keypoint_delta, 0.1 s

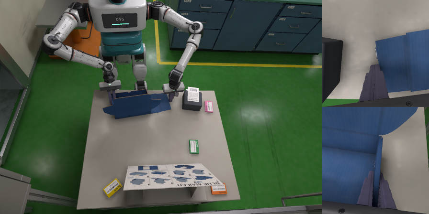R -204 1065 605, 15 73 -66, -97 -1 -23, 10. L 167 1071 685, 1 100 1, -98 1 -22, 0. Base. Camera 1885, 8 86 50, 100 -9 0

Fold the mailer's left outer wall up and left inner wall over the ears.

R500507500496501499504501501 L493485498493500498503500500
